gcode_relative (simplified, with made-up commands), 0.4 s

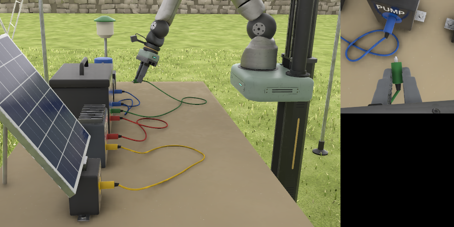R 532 -33 866, 39 16 -91, 37 -93 0, 14. Base. Camera 558 1557 1230, -10 -95 -31, -100 9 2

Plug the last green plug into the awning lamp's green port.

G91 G1 X8.4 Y-90.6 Z-10.1 A-0.1 B0.2 C-15.3 S0.0
